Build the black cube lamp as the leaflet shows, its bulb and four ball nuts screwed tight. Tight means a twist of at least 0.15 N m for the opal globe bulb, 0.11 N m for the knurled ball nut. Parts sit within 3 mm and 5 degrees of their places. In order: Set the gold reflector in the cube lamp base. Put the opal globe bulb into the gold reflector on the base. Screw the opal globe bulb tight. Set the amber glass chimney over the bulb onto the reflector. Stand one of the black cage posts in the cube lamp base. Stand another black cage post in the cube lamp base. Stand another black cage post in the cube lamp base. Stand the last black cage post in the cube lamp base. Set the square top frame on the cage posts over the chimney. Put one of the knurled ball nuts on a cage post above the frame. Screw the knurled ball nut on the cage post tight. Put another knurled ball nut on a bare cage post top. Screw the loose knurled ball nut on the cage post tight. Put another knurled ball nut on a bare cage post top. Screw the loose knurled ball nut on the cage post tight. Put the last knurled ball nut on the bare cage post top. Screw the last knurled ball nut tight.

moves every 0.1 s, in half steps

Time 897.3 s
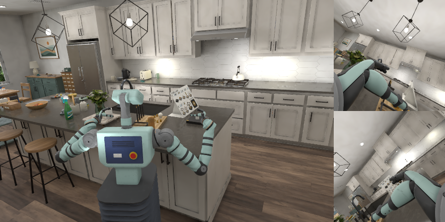C517 R545628635423492563563483576081t513490603i518589604m503590605e542695551 L379627665590506544538542417081t513510603i518411604m503411605e306678585

R500498498 L500498498
R498496498500498502500
R494490502502496508500
R490480506503488518500e506496508 L498496498
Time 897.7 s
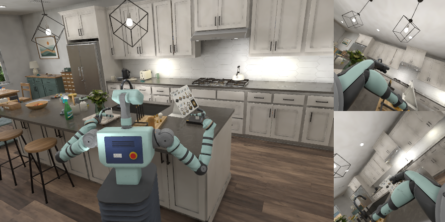C517 R544626635421488561562486577081t513490603i518589604m503590605e542695552 L379627665590506544538542417081t513510603i518411604m503411605e306678585

R484470509503480532500e510490510
R479460513504472544500e511490519
R479452519501464556500e515488527
R481446523497456570500e517484533
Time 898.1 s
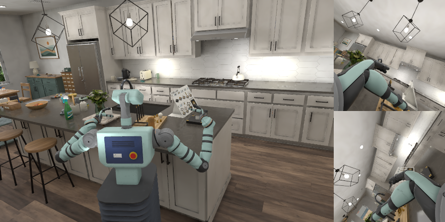C517 R540617639419457541543505590081t513490603i518589604m503590605e545692556 L379627665590506544538542417081t513510603i518411604m503411605e306678585

R485438527494448582500e518480535
R493436532488440592500e520476539
R504440540479434601500e520472541
R514446553471428609500e520468541
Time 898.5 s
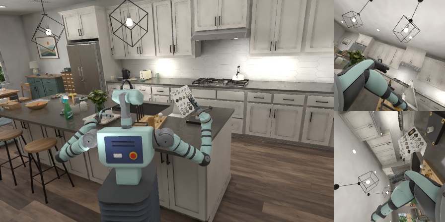C517 R541602647455412518484528595081t513490603i518589604m503590605e549687565 L379627665590506544538542417081t513510603i518411604m503411605e306678585

R521456569463422616500e522462543
R526472583454418622500e522458543
R528492597446418626500e522454539
R527512607442420628500e520450537
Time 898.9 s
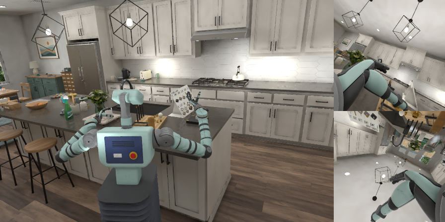C517 R549598668525415546415504553081t513490603i518589604m503590605e553678574 L379627665590506544538542417081t513510603i518411604m503411605e306678585

R525532611438426631500
R521550609436432635500
R517566601434442637500
R514578587436452637500
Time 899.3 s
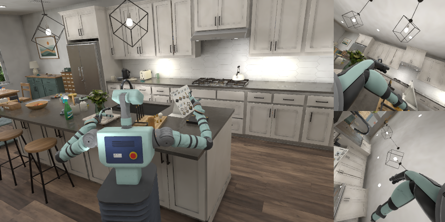C517 R554613693543490590430433526081t513490603i518589604m503590605e557667582 L379627665590506544538542417081t513510603i518411604m503411605e306678585

R513584569438466635500e515442517
R514586553440478631500e516436511
R518582535444492626500e512440511
R521574517449504620500e508448510
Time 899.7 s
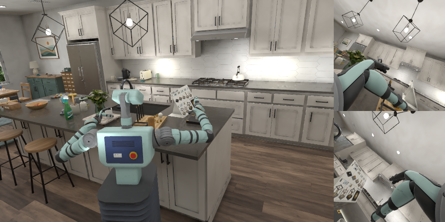C517 R556635704505556583506417555081t513490603i518589604m503590605e559655585 L379627665590506544538542417081t513510603i518411604m503411605e306678585

R522566505453514610500e508450502
R524556495460520598500e506454504
R525546489464524586500e504462502
R523536485469526575500e502468502
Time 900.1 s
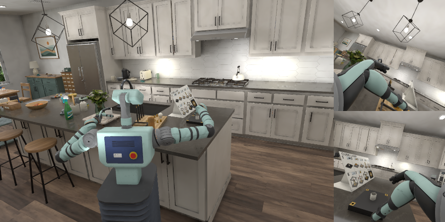C517 R561648703470569566563462568081t513490603i518589604m503590605e561646586 L379627665590506544538542417081t513510603i518411604m503411605e306678585

R521528483475526563500e502474502
R517520483480524549500e500482500
R513514485484518537500e500486502
R509508488491512524500e500490502
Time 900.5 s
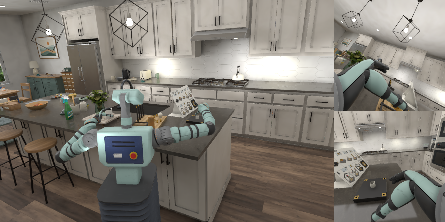C517 R564653700457565563580496559081t513490603i518589604m503590605e561641585 L379627665590506544538542417081t513510603i518411604m503411605e306678584

R504504494495508512500e500496504
hold
hold
hold
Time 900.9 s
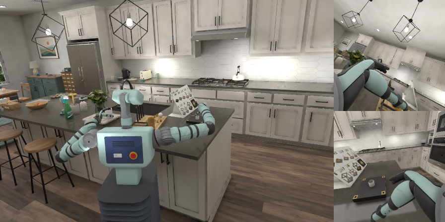C517 R564653700456564563582500557081t513490603i518589604m503590605e561640585 L379627665590506544538542417081t513510603i518411604m503411605e306678585

hold
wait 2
R498494496
hold
R498494496
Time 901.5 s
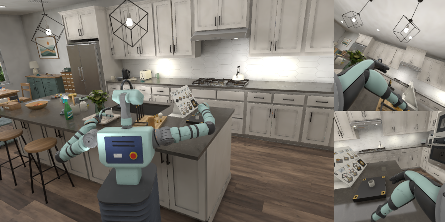C517 R564653699456564563582500557081t513490603i518589604m503590605e561640585 L379627665590506544538542417081t513510603i518411604m503411605e306678585

hold
hold
hold
B500499503
B499498513
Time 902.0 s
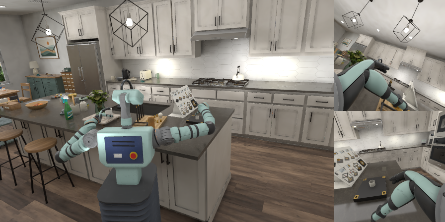C517 R563653700456564563581500558081t513490603i518589604m503590605e561640585 L378627665589506545539542418081t513510603i518411604m503411605e306678584

B498496525
B496494537
B495493548
B495491558
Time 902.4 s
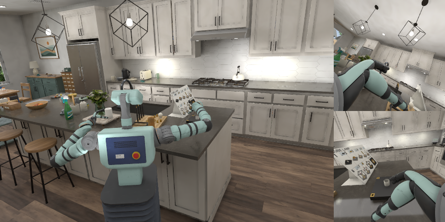C517 R546653714448564557574500568081t513490603i518589604m503590605e559640597 L367627656583506555548542423081t513510603i518411604m503411605e305678569

B495489565
B494489571
B494489575
B494488576
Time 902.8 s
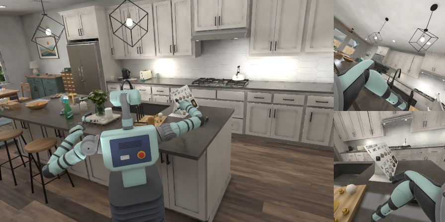C517 R512653733437564544557500582081t513490603i518589604m503590605e550640621 L350627637569506572564542436081t513510603i518411604m503411605e308678540

B494488575
B494488573
B494489567
B495491560
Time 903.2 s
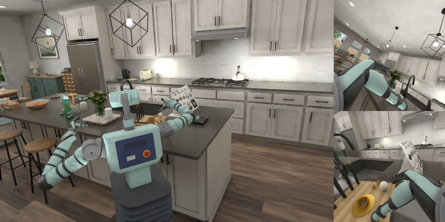C517 R476653743429564530538500592081t513490603i518589604m503590605e537640643 L338627615552506585576542451081t513510603i518411604m503411605e318678511

B496492551
B496493540
B497496528
B499498515
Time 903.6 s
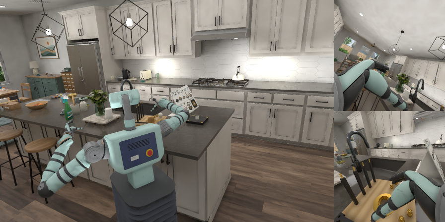C517 R457653746426564522528500596081t513490603i518589604m503590605e526640654 L333627604542506590581542459081t513510603i518411604m503411605e326678495

L500498496
hold
hold
hold
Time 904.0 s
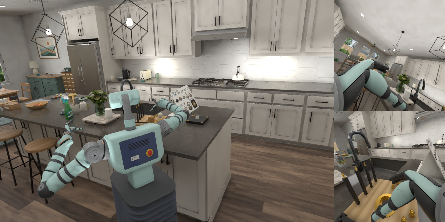C517 R456653746426564521528500596081t513490603i518589604m503590605e526640655 L333627603542506591581542460081t513510603i518411604m503411605e327678494

hold
Ri499500500m500496500
Ri498500500m500476497
Ri496500500m501455480
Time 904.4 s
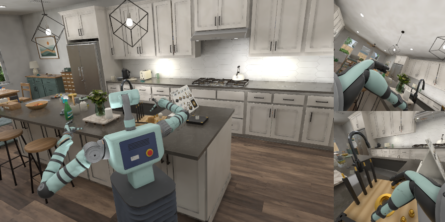C517 R456653746426564521528500596080t513490603i516589604m504574604e526640655 L333627603542506591581542459081t513510603i518411604m503411605e327678494

Ri496500500m501455466
Rm501473462
Rm501490476
hold
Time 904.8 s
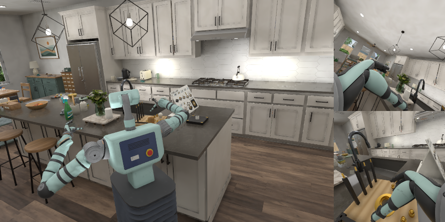C517 R456653746426564521528500596061t513489603i513588604m505537564e526640655 L333627603542506591581542459081t513510603i518411604m503411605e327678494

Rm500499497
R500498498t500502501i500498501
R504508504t500504501i500495501m500500499
R507522512t500505501
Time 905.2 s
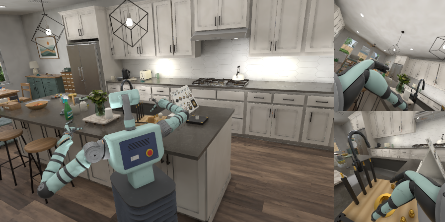C517 R456654747426564521528500596056t513492604i513584605m505536563e526640655 L333627603542506591581542459081t513510603i518411604m503411605e327678494

R511538519500498502500t500505501i500495500
R515548525
R519556531502498502500t500503500
R519562533502498504500t500503500
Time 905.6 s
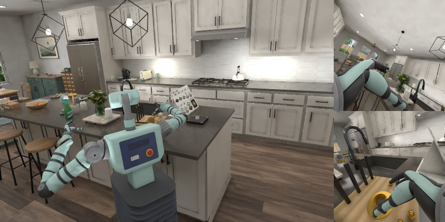C517 R460666753425563520526500597049t513497605i513580605m505536563e523646657 L333627603542506591581542459081t513510603i518411604m503411605e327678494

R511558529t500502501i500495501
R501548522t500498499i499500500
R489532514502500500500t500500499
R484518507i500503500
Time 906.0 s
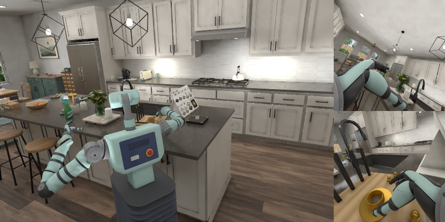C517 R459676758424562520525500597048t513498605i512580605m505536563e517653658 L333627603542506591581542459081t513510603i518411604m503411605e327678494

R490508502
R496500498
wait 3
R500496498
hold
hold
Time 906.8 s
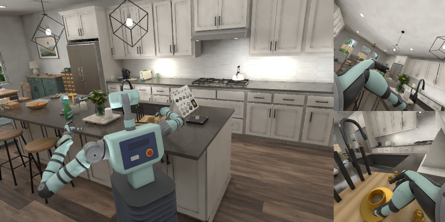C517 R458677758424562520525500597049t513498604i513581606m505536563e516654659 L333627603542506591581542459081t513510603i518411604m503411605e327678494

R492504500
R482512501
R474518503
R472522505
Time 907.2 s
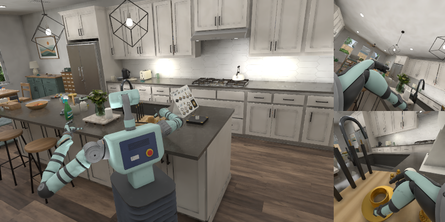C517 R454680759424562520525500597049t513498604i513581606m505536562e513656660 L333627603542506591581542459081t513510603i518411604m503411605e327678494

R476518505
R482510501
R492504500
R498498498
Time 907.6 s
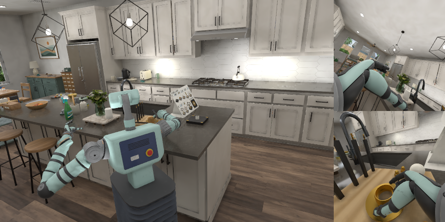C517 R450683760424562520525500597049t513498604i513581606m505536562e509658661 L333627603542506591581542459081t513510603i518411604m503411605e327678494

hold
Rt500504500i500498499
Rt500506500i500496499
Rt500506500i500496500
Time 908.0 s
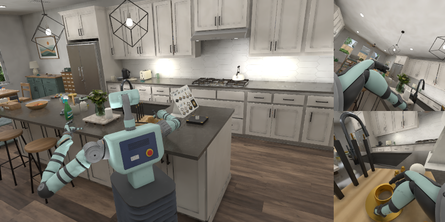C517 R450683760424562520525500597044t513501604i513578605m505536562e509658661 L333627603542506591581542459081t513510603i518411604m503411605e327678494

Rt500506500i500493500
Rt500505500i500493500
Rt500505500
Rt500504500i500494500
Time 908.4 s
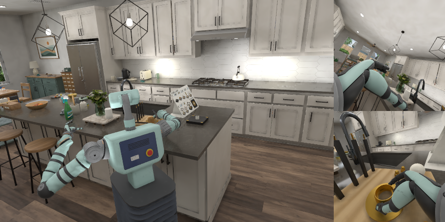C517 R450683760424562520525500597035t513507604i513571605m505536562e509658661 L333627603542506591581542459081t513510603i518411604m503411605e327678494

Rt500504500i500494500
Rt500499500i500498500
Rt500509500i500491500m500500499
Rt501520497i502481497m500500497
Rt502529494i503473494
Rm500500497
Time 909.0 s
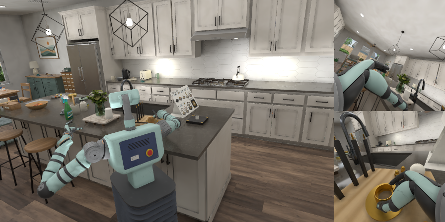C517 R450683760424562520525500597029t513510604i513567605m505537560e509658661 L333627603542506591581542459081t513510603i518411604m503411605e327678494

Rt502529494i503472493m500500497
hold
Rm500500497
hold
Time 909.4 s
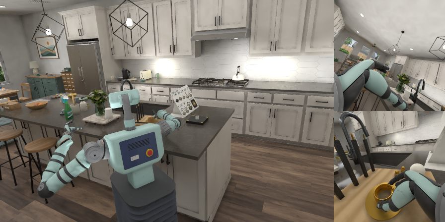C517 R450683760424562520525500597029t513510605i515567605m505537556e509658661 L333627603542506591581542459081t513510603i518411604m503411605e327678494

R502494498
R502482498i501472492m500500498
R502466496500502500500
R507452486500506500500
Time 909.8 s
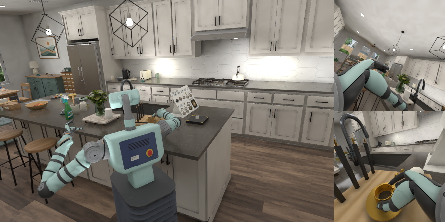C517 R450679760424562521526500596029t512510605i513567605m505537554e510656661 L333627603542506591581542459081t513510603i518411604m503411605e327678494

R513442477500512500500t504528493m500501498
R522430463500522500500
R528424449500530500500
R532422445500534500500
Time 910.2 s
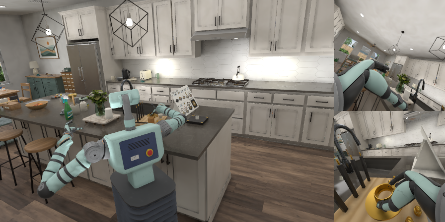C517 R456664752430562535544499590029t514511604i513567605m505538552e521649658 L333627603542506591581542459081t513510603i518411604m503411605e327678494

R532424445500534502500
R526432451498530502500
R522442461498524500500
R517454471500518500500
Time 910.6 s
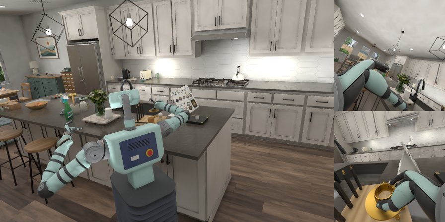C517 R462651743438561549562500578029t514511604i513567605m505538552e528640654 L333627603542506591581542459081t513510603i518411604m503411605e327678494

R513468479500514500500
R507482488
R504492494
hold
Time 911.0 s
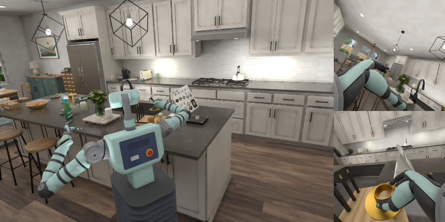C517 R463648741440561552565500576029t514511604i513567605m505538552e529638653 L333627603542506591581542459081t513510603i518411604m503411605e327678495

Rt501528493
hold
B496498502
B490495504
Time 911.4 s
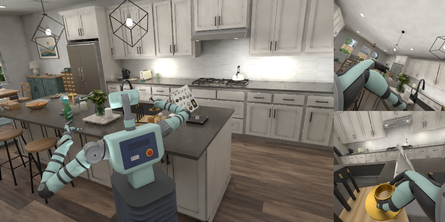C517 R463649741440562551565500576029t513510604i513567605m505538552e529638653 L333628603542506591582541460081t513510603i518411604m503411605e328678494

R504494494500500500500 B483491506
B477487508
B470484510
R506498498 B464481512
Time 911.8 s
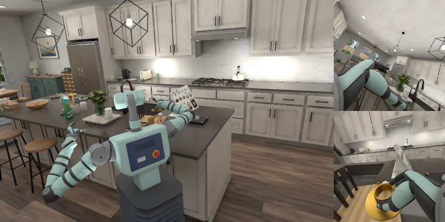C517 R469648735439562550563500578029t513510604i513567605m505538552e537638649 L344627593539506592583542462081t513510603i518411604m503411605e339678485

B458478514
B453475515
B449472517
B446470518
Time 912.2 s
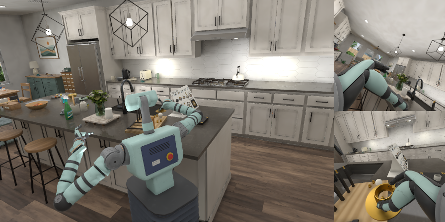C517 R481648725437562547559500581029t513510604i513567605m505538552e552638643 L362627577535506594584542466081t513510603i518411604m503411605e362678470

B443469519
B440467520
B438466521
B438466521
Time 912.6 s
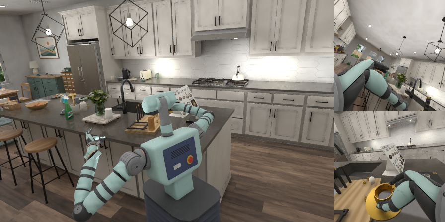C517 R497648713434562543554500584029t513511604i513567605m505538552e572638635 L387627557529506596586542471081t513510603i518411604m503411605e392678451

B438466521
B439467520
B441468520
B444469519
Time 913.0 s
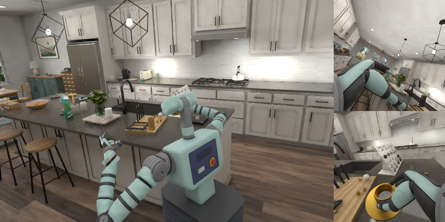C517 R513648701431561538549500587029t513511604i513567605m505538552e592638629 L414627540523506597588542477081t513510603i518411604m503411605e425678434

B447470518
B450473517
B455476515
B460478513
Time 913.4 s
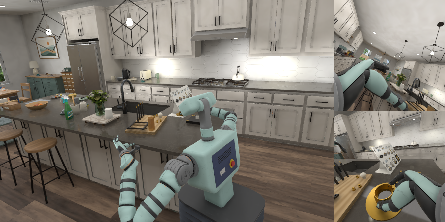C517 R527648693429561535544500590029t513511604i513567605m505538552e610638625 L435627527518506598589542481081t513510603i518411604m503411605e453678422

B465481511
B472485510
B479489508
B485492505
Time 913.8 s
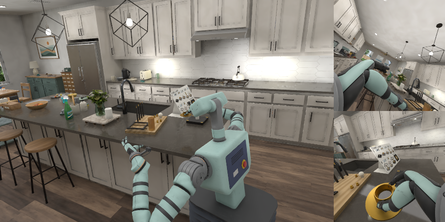C517 R534648689428561533542500591029t513511604i513567605m505538552e620638623 L447627521515506599589542484081t513510603i518411604m503411605e469678415

B492496502
B498496500
B501489500
B503477500
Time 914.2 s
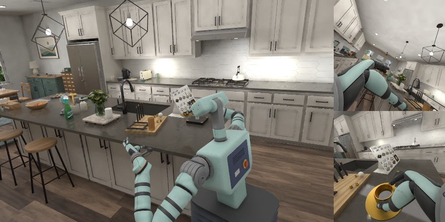C517 R535648690429562533542499591029t513511604i513567605m505538552e623638624 L448628522515505599590541484081t513510603i518411604m503411605e473678416

B504464499
B505454499
B506446499
B507440499
